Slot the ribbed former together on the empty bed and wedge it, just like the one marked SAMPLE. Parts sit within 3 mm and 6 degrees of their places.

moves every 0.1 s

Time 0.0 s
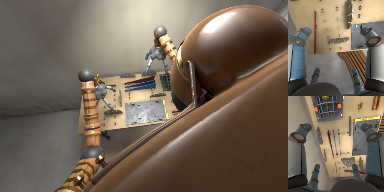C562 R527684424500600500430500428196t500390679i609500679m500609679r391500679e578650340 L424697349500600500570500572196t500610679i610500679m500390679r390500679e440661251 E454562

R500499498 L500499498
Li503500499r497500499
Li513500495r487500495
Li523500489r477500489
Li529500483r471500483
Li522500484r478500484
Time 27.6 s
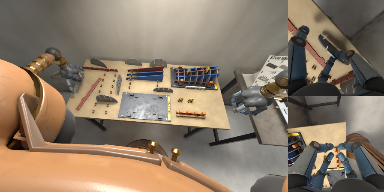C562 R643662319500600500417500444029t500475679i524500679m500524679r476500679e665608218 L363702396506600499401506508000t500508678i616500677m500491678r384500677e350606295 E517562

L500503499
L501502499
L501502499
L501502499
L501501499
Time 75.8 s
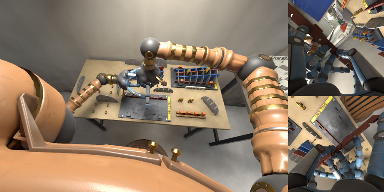C562 R507653351500600500400500504007t500487679i646500657m500514679r356500660e609588327 L503656363600497493503600500010t500515680i617500676m501486680r384500677e377647280 E517562

R501500498t500506500m500495500
Rt500501500m500495500
Rt500500499m500494500
Rt500508496i499500501m500491495r498500498
Rt500520489i494500505m500476483r501500501
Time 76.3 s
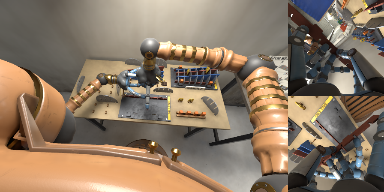C562 R508653351500600501400500504000t500490679i646500658m500509680r357500660e609588327 L503656363600497493503600500010t500515680i617500676m501486680r384500677e377647280 E517562

Rt500529480i493500506m500464469r504500504
Rt500530478i492500506m500460465r508500506
Ri492500506r509500507
Rr508500506
Ri492500506
L501499499i499500501m499542465
Lt500476483i507500497m499533474r493500496
L500499498t500491493i517500491m499513490r483500491
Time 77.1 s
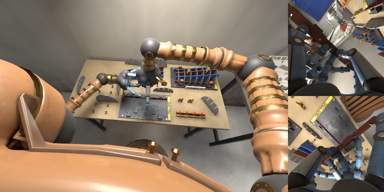C562 R508653351500600501400500504000t500492679i642500661m500509679r359500662e609588327 L503656363600497492503600500010t500515680i620500675m501486680r380500675e377647280 E517562

Lt500502498i522500487m499498497r477500486
L499499499t500503499i519500487m499495499r481500487
Li513500490r486500489
L498499499
L492499499i505500496
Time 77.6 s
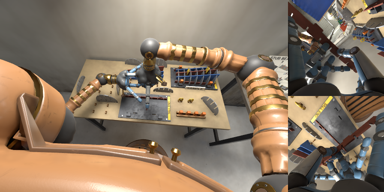C562 R508654351500600500400500504000t500492679i642500661m500509679r359500662e609588327 L502656363600496493503600500018t500518679i643500660m500482679r355500659e376647280 E517562

L483500499m500500501
L472501500m500501500
L462501502500500501500i502500498m500501500e488491493
L456500502500500503500e482485495
L453500502501501506500e480482495
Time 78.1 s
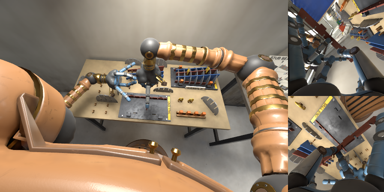C562 R508653351499600500400499504000t500492679i642500661m500509679r359500662e609588327 L485656364600499494501600500017t500519679i644500660m500482679r354500658e370643275 E517562

L452500500502501514500i503500497e473472497
Rt500529479m500459464r508500506 L451499499502501523500
R500501496500504500500e498499501 L450498499502500527500
R499506494500509500500 L450499500502500528500
R498513491501515500500 L449499500502501528500e464434509
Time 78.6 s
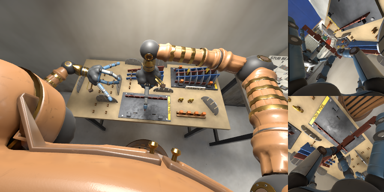C562 R507656350500600500401500513000t500492679i642500661m500509679r359500662e610589327 L454658365590543494457590503017t500519679i644500660m500482679r354500658e351618274 E517562

R496520487501522500500 L449499499502501529500e469431511
R495525485500528500500 L448499499503501530500e475430510
R495526484500530500500 L447500500503500531500e481430511
R495527483500530500500 L446500499502500531500e487432513
R495527483500530500500 L446500499502500531500e492434514
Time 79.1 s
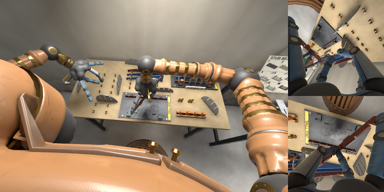C562 R504671342500600500422500563000t500492679i642500661m500509679r359500662e607602324 L423660365553585496415553506017t500519679i644500660m500482679r354500658e339580277 E517562

R494527484500530500500 L447501499502501531500
R494527483501529500500 L448502499502501531500
R495527483501529500500 L454501499502500528500e504455519
R495527484500530500500 L463500499502500523500e505467517
R495528484500530500500e492530484 L474501499501500516500e504479514
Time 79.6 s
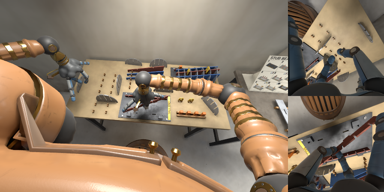C562 R501687334500600499469501595000t500492679i642500661m500509679r359500662e604619316 L397661365507600500401507508017t500519679i644500660m500482679r354500658e338553284 E517562

R494527483501530500500e492529483 L485502498501500510500
R495525485501527500500e493526483 L493501498500500505500
R496523487500521500500 L499500498500500502500
R498517492500513500500 L501499499
R500511496500505500500
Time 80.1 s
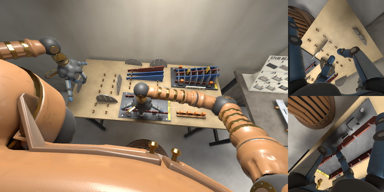C562 R499700328500600499508501600000t500492679i642500661m500509679r359500662e601633307 L394662366500600500400500507017t500519679i644500660m500482679r354500658e339550286 E517562

R501505498
R501500499501500500500
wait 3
Rt500528480
hold
R500497499
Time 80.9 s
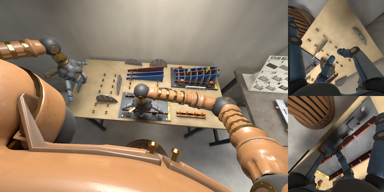C562 R499701328500600500508500600000t500492679i642500661m500509679r359500662e601634306 L394662366500600500400500507017t500519679i644500660m500482679r354500658e339550286 E517562

hold
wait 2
R501499499t500530478m500460466
R501501498501499499500
R500503498
R500504498501499499500
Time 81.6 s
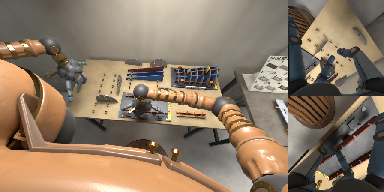C562 R498702328501600501507499600000t500492679i642500661m500509679r359500662e600634307 L394662366500600500400500507017t500519679i644500660m500482679r354500658e339550286 E517562

R501504498
R501503499
R501503499
R500503498500499500500
R500504498
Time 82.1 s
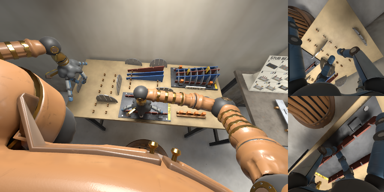C562 R498705328501600501506499600000t500492679i642500661m500509679r359500662e600635306 L394662366500600500400500507017t500519679i644500660m500482679r354500658e339550286 E517562

R501504499499500500500
R501504499
R500506499500500500500
R500504499
R500503498
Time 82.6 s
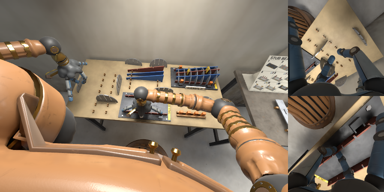C562 R498707328500600500506500600000t500492679i642500661m500509679r359500662e600636305 L394662366500600500400500507017t500519679i644500660m500482679r354500658e339550287 E517562

R500503499500499500500
R500503499
hold
hold
R501501499t500516490i496500503m500478485r504500503 L496502504t500499500i502500498m500502499
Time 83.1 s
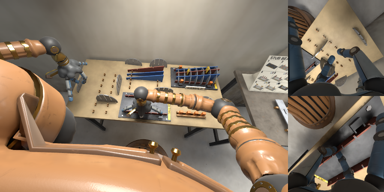C562 R498707328500600500506500600000t500492679i642500661m500509679r359499662e600636305 L393663366500600500400500507017t500519679i644500660m500482679r354500658e339550287 E517562

R501499498t500501500i500501500m500499500r501500500 L489507510t500495498i501500499m500508496r503500502
R501498499t500499500i500499500m500501500r500500501 L478516521t500499500i503500497m500502499r500501500
R501497499t500499499i500499500m500501499 L470523530500501500500t500496498i501500499m500507497r503500502
R501490499t500499499m500501499 L465527536t500501501i504500497m500497502r498500499e505522523
R502481499t500498499m500502499 L463529537t500498499i503500497m500502499r500500501e506522524
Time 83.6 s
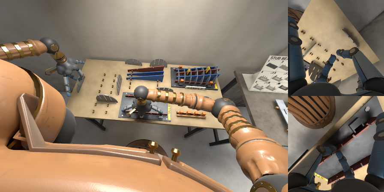C562 R499704328500600500505500600004t500489679i642500661m500512679r359499662e600635305 L378674381501600499400501509009t500515678i643500660m500487677r355500658e341558293 E517562

R508471498t500493500i501500499m500505500r498500498 L463528537501501501500t500502501i504500497m500495502r498500498
R517465497t500494500i502500498r496501497e514487504 L466527534
R536471496i503500498m500503500r496501496e531487495 L475525524r497500498
R554481495i503500498r497500498e546488483 L485522514t500501501r497500497
R563486494r499500499e553487475 L494515506r497500497
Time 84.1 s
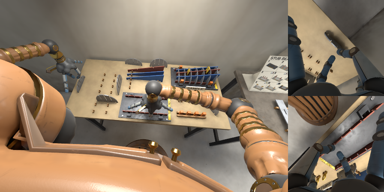C562 R517690326500600501505499600014t500483679i646500658m500517679r357500661e615630302 L365689395501600499400501509014t500517679i645500658m500483678r355500659e344571303 E517562

R563486494r496500496e552484472 L499509501
R563486495e550482470 Lr499500499
R562487495e548480468 L500501498
R562487494r496500496e546478464
R563487494e543477461
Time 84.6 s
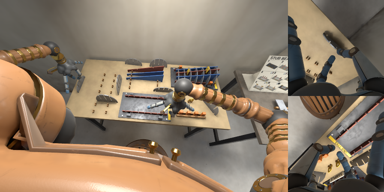C562 R546684324500600501505499600014t500483679i646500658m500517679r357500660e643620283 L364691395500600500400500509015t500517679i645500659m500483678r354500657e344573304 E517562

R563487495e540476459
R562487495e536475458
R562486494e533473456 L501498499
R562486494e529473455
R562486495e524474455
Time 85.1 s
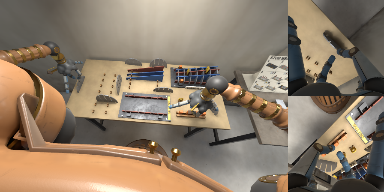C562 R584676322500600501505499600014t500483679i646500658m500517679r357500660e663606257 L364691396500600500400500509015t500517679i645500659m500483678r354500657e344573304 E517562

R562487495e520475456
R562487495e517475457
R562487494e513476459
R562486494e510477461
R561486494e507479465
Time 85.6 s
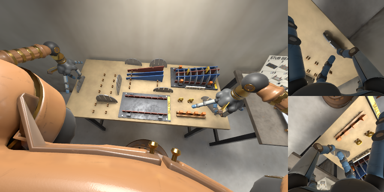C562 R617668320500600500505500600014t500483679i646500658m500517679r357500660e671592232 L363691396500600500400500509015t500517679i645500659m500483678r354500657e344573304 E517562

R560487495e505480470
R558488495e503482475
R548490495e502485482
R536491496500501500500
R523495498
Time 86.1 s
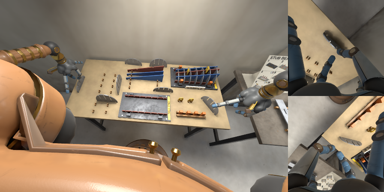C562 R641663318499600500505500600014t500483679i646500658m500517679r357500660e673584219 L363691396500600500400500509015t500517679i645500659m500483678r354500657e344573305 E517562

R513498499
hold
R501499498
hold
hold
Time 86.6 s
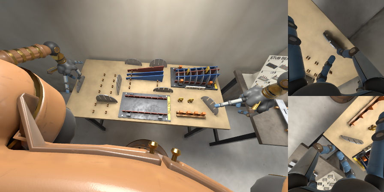C562 R645662318500600500506500600014t500483679i646500658m500517679r357500660e673583217 L363691396500600500400500509015t500517679i645500659m500483678r354500657e344573305 E517562

hold
hold
R500501499
R500502499
hold
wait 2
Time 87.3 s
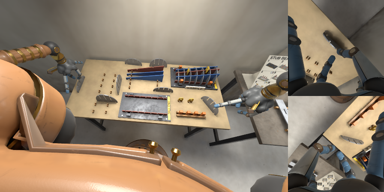C562 R645663318500600500506500600014t500483679i646500658m500517679r357500660e673583217 L363691396500600500400500509015t500517679i645500659m500483678r354500657e344573305 E517562

L500507499
L500515500
L500522500
L499525500
L500522499e505513507
